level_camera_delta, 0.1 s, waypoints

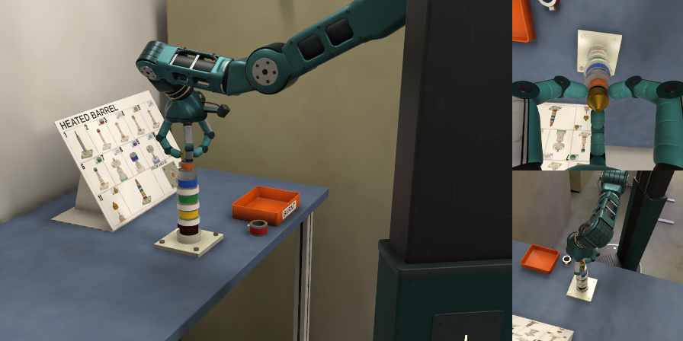R -155 443 1396, 0 100 0, -76 0 -66, 30, tips 0 -23 137, 20 12 136, -20 11 136. Base. Camera 652, 0 32 95, 100 0 0

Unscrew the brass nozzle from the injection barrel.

R499501500500499500499t500501499i500500500m500500500 B500500500
